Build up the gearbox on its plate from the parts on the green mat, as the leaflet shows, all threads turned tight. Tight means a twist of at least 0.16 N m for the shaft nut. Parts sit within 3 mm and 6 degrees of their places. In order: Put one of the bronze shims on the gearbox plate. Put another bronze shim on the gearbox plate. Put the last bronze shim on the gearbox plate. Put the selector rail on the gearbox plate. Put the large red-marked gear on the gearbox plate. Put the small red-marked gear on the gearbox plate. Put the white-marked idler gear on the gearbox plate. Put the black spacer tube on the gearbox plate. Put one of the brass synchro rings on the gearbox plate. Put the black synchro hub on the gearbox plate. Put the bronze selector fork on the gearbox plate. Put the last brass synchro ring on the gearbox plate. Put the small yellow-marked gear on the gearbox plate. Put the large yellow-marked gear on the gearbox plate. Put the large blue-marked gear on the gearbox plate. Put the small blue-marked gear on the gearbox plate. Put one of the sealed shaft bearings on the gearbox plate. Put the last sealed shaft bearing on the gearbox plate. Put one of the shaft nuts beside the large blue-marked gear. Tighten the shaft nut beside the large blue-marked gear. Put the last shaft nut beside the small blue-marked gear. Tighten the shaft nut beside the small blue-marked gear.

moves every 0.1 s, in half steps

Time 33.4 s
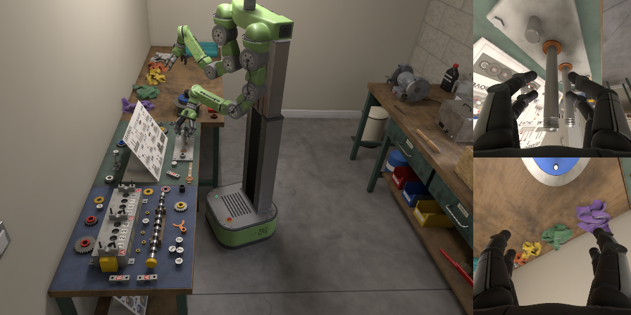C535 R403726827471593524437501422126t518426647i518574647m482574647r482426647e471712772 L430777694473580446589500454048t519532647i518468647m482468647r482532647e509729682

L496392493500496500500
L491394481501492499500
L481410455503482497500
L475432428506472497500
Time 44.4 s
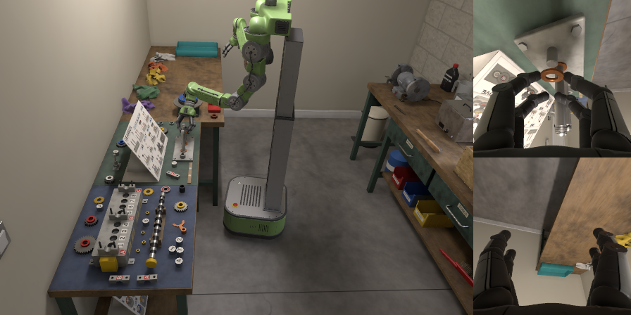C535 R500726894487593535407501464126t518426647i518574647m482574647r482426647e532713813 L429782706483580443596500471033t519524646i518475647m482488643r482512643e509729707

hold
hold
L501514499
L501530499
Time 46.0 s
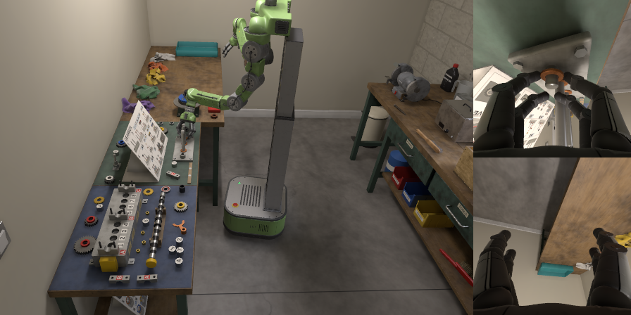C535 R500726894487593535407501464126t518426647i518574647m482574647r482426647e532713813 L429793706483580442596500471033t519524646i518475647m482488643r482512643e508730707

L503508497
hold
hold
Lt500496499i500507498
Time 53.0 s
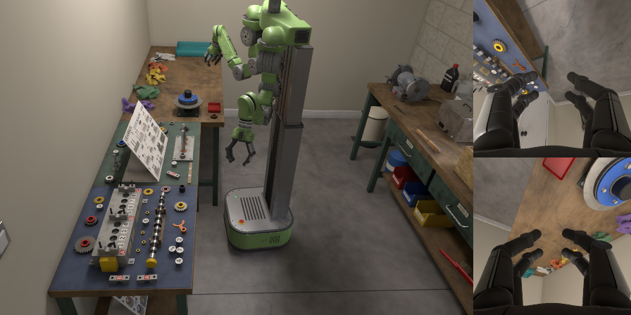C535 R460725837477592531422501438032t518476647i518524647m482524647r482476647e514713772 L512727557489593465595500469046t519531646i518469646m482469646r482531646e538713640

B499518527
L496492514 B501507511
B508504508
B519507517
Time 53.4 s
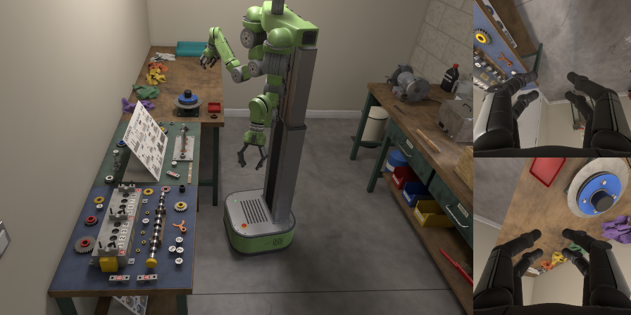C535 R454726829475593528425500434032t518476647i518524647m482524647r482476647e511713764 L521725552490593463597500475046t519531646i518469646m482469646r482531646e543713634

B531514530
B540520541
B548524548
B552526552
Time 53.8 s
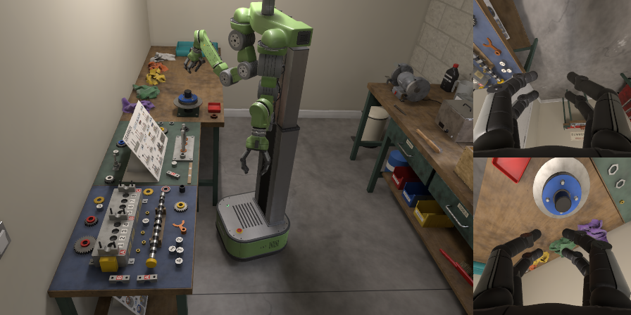C535 R427726805472593525433500426032t518476647i518524647m482524647r482476647e491713747 L525725537495593462599500486046t519531646i518469646m482469646r482531646e537713621

B553527553
B551526552
B547523548
B540519542
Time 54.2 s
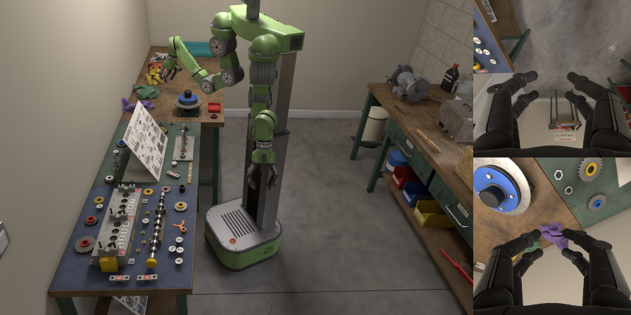C535 R394726766469593521445501416032t518476647i518524647m482524647r482476647e467713720 L532726517501593463600499501046t519531646i518469646m482469646r482531646e532713603

B531515532
B520510521
B509504509
hold
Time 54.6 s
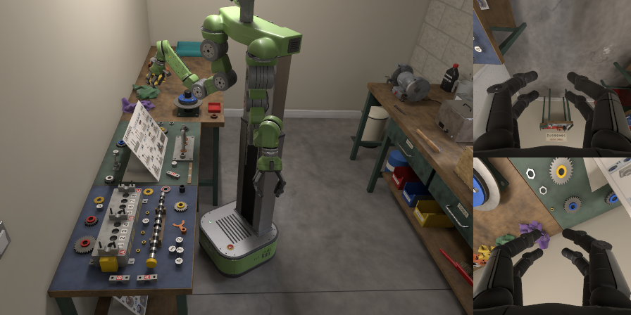C535 R382726747468593519451501413032t518476647i518524647m482524647r482476647e458713707 L537727508504593463600499508046t519531646i518469646m482469646r482531646e531713595

hold
hold
hold
hold
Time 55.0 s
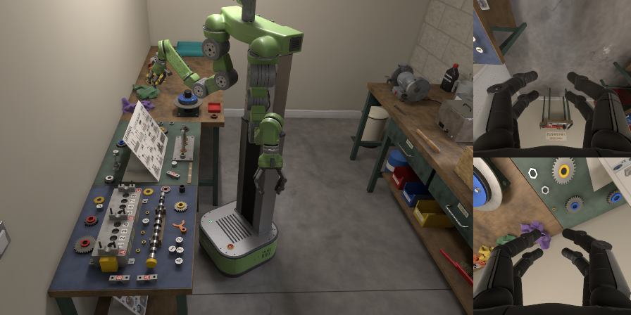C535 R383726750467593518451500413032t518476647i518524647m482524647r482476647e458713708 L538725511503593462600500508046t519531646i518469646m482469646r482531646e531713595

hold
hold
hold
hold
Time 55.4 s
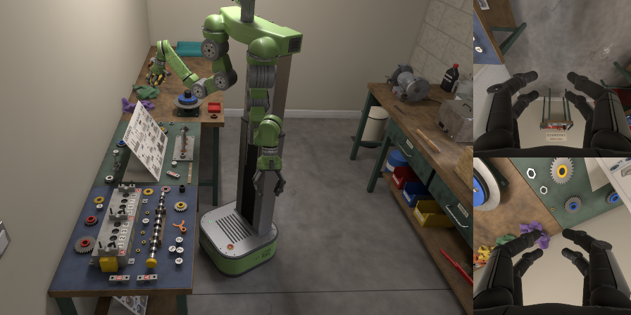C535 R382726748467593519451501413032t518476647i518524647m482524647r482476647e458713707 L537726509504593463600499508046t519531646i518469646m482469646r482531646e531713595

R489502497497494497500
R472504485495486491500
R456504472494478487500
R444504465494474484500
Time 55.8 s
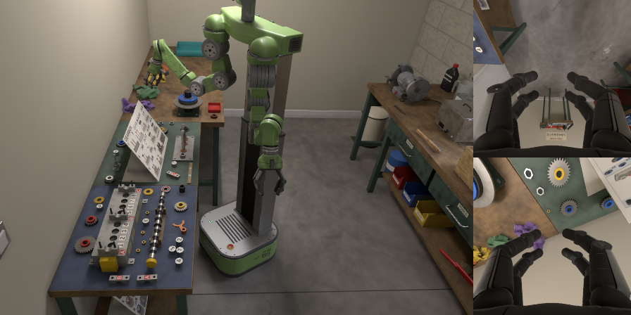C535 R377727746471595513460500408032t518476647i518524647m482524647r482476647e453710709 L538726510503593462600500508046t519531646i518469646m482469646r482531646e531713595

R438504462494470481500
R438504462494470481500
R438504462494470481500
R439504463495470480500
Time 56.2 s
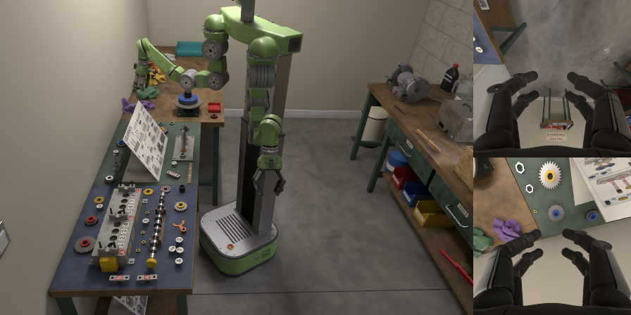C535 R363729737484599504481500402032t518476647i518524647m482524647r482476647e438701711 L537726510504593463600500508046t519531646i518469646m482469646r482531646e531713595

R439504463497470481500
R442504463498472483500
R452502468499476487500
R466500477500482492500
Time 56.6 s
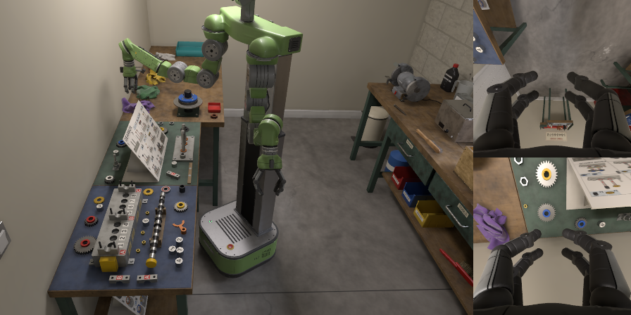C535 R351730729498600500502500400032t518476647i518524647m482524647r482476647e424691711 L537726510504593462600499508046t519531646i518469646m482469646r482531646e531713595

R484500488
R499498496500498500500
hold
hold
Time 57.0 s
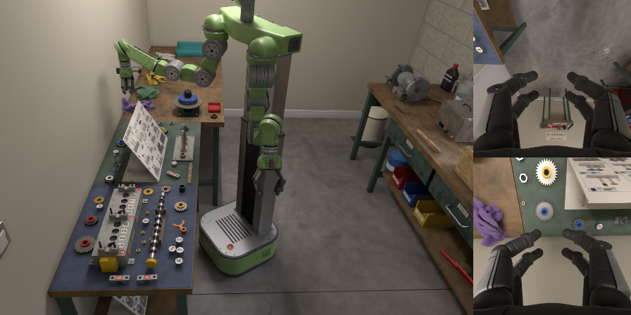C535 R349730727500600500506500400032t518476647i518524647m482524647r482476647e421689711 L537726510504593462600500508046t519531646i518469646m482469646r482531646e531713595

R492506483499490501500
R482516459500478503500
R475526436500466503500
R473536422500458503500
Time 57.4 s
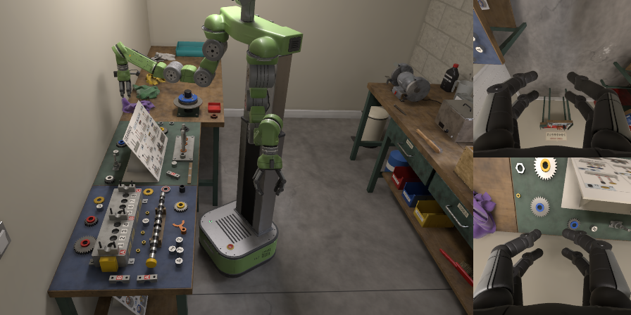C535 R345733719499600499520500402032t518476647i518524647m482524647r482476647e419691707 L537726510504593462600500508046t519531646i518469646m482469646r482531646e531713595

R476548414498454504500
R483554416498452504500
R490560417498448504500
R497562419498444504500
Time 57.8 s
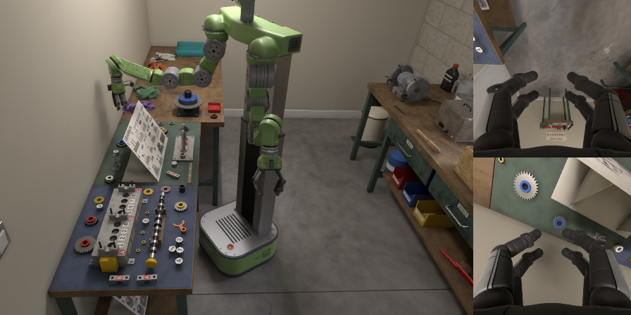C535 R340745701498600498554500416032t518476647i518524647m482524647r482476647e418696700 L537726510504593463600499508046t519531646i518469646m482469646r482531646e531713595

R503560419499442501500
R505556420499438501500
R509546421499436501500
R512534424500436500500
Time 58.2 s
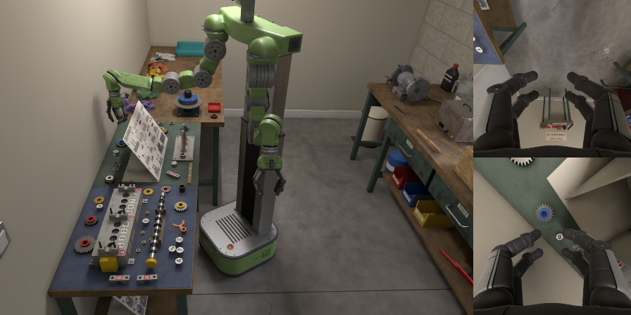C535 R341757683499600497586499449032t518476647i518524647m482524647r482476647e418700693 L537726510504593462600500508046t519531646i518469646m482469646r482531646e531713595

R512524427501436501500
R513518428501436501500
R513512431500436500500e499490469
R513508431500436500500e497486467
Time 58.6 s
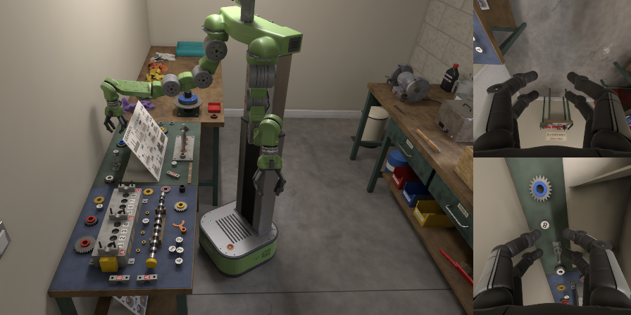C535 R343762667500600498600500495032t518476647i518524647m482524647r482476647e418700686 L538726510504593463600500508046t519531646i518469646m482469646r482531646e531713595

R513508431500436500500e497486467
R513506431501436501500e497488464 Le500502500
R513506431501436501500
R513506431500438500500
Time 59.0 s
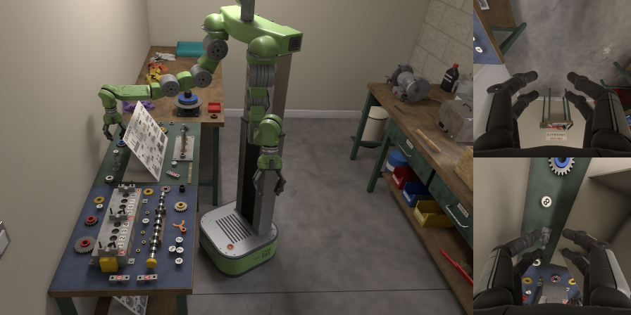C535 R345764652501600499591500542032t518476647i518524647m482524647r482476647e418697678 L538726510504593462600500508046t519531646i518469646m482469646r482531646e531713595

R515508433500438500500
R514512438500440503500
R511522452500454503500
R507528469499468501500
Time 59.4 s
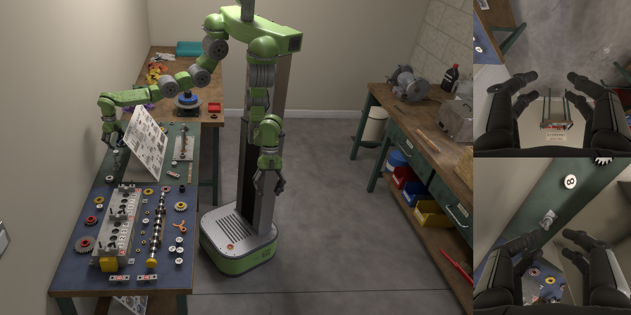C535 R348767639500600500566499576032t518476647i518524647m482524647r482476647e417695671 L538726510504593463600500508046t519531646i518469646m482469646r482531646e531713595

R504518486499484501500
hold
hold
hold
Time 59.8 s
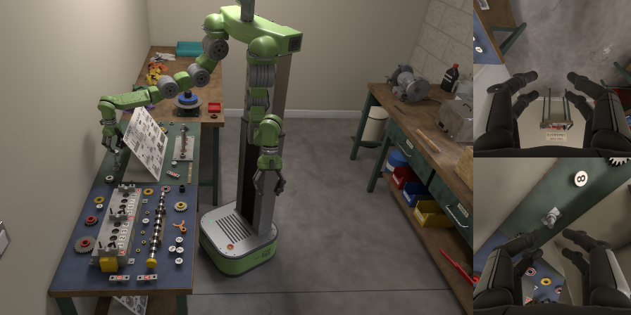C535 R348770637500600500560500580032t518476647i518524647m482524647r482476647e417695670 L538726510504593463600500508046t519531646i518469646m482469646r482531646e531713595

R503514503500492500500
R503532503500484500500
R504544502500478500500
R503548503500476500500
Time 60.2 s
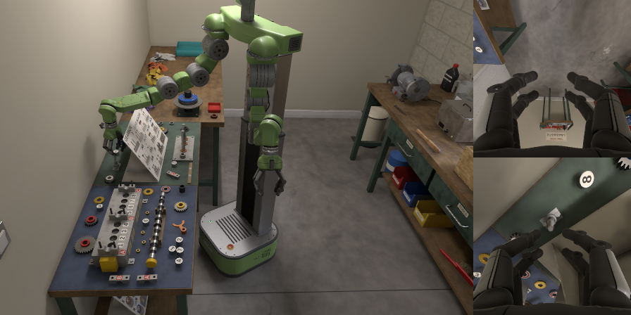C535 R348776637500600500551500586032t518476647i518524647m482524647r482476647e416696670 L538726510504593463600500508046t519531646i518469646m482469646r482531646e531713595

R503544503500484500500
R501534501
R501518501
hold
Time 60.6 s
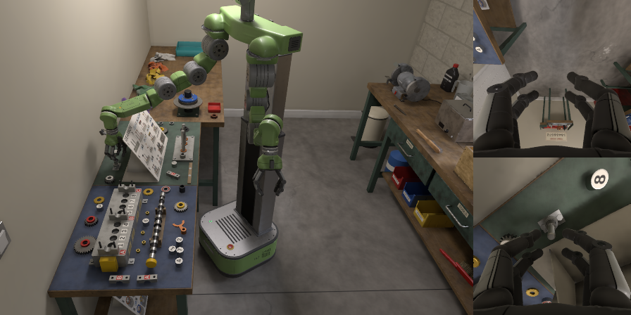C535 R348784637501600500545499589032t518476647i518524647m482524647r482476647e414696669 L537726510504593463600500508046t519531646i518469646m482469646r482531646e531713595

hold
hold
R503498503t500505500i500495500m500495500r500505500
hold
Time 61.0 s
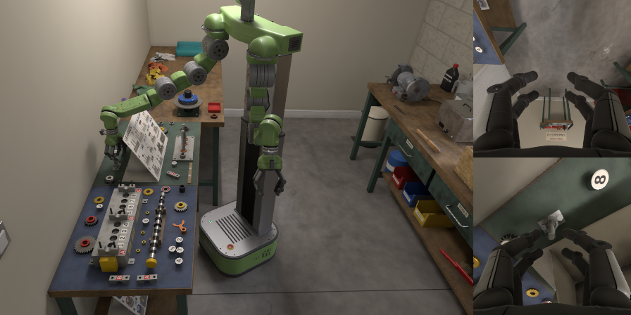C535 R348784637500600500545500589031t518476647i518523647m482523647r482477647e414696669 L538726510504593463600500508046t519531646i518469646m482469646r482531646e531713595

Rt500505500i500495500m500495500r500505500
Rt500505500i500495500m500495500r500505500
Rt500505500i500495500m500495500r500505500
Rt500505500i500495500m500495500r500505500
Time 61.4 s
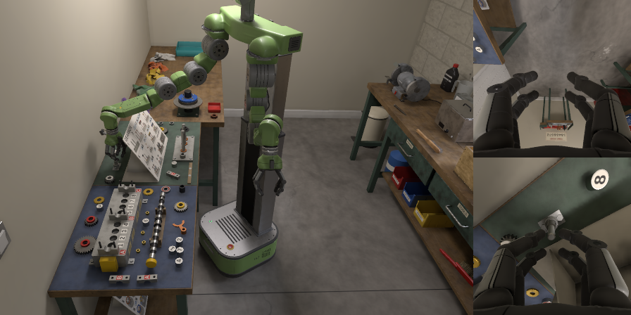C535 R348784637500600500545500589018t518484647i518517647m482517647r482483647e414696669 L538726510504593463600500508046t519531646i518469646m482469646r482531646e531713595

Rt500505500i500495500m500495500r500505500
Rt500505500i500495500m500495500r500505500
Rt500505500i500495500m500495500r500505500
Rt500500499i500499500m500495500r500505500
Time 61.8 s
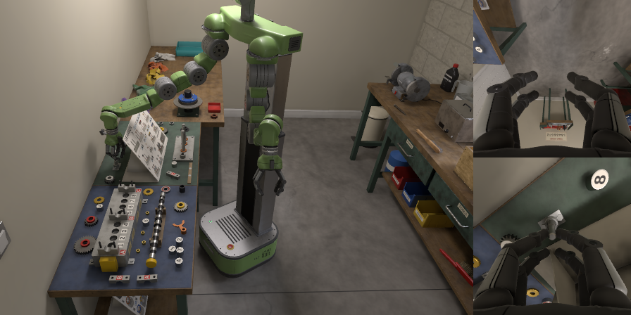C535 R348784637500600500545500589009t518488647i518513647m482511647r482488647e414696669 L538726510504593463600500508046t519531646i518469646m482469646r482531646e531713595

Rt500500499i500500499m500495500r500505500
Rm500495500r500505500
Rt500503499i500494498m500496498r500504498
Rt500510496i500485494m500488494r500512494
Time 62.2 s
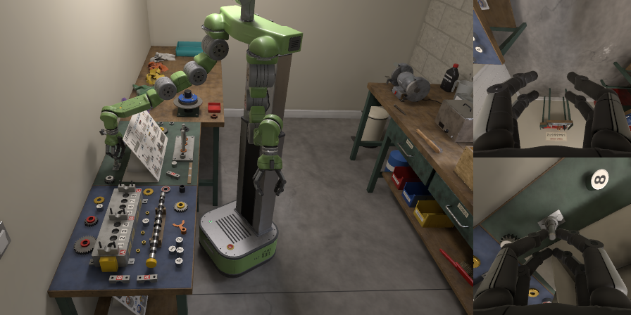C535 R348784637500600500545500589010t518487647i518513647m482507647r482493647e414696669 L538726510504593463600500508046t519531646i518469646m482469646r482531646e531713595

Rt500516493i500477489m500480488r500520488
Rt500518491i500475487m500478487r500522487
R501492501t500517492i500476488m500479488r500521488
R501484501
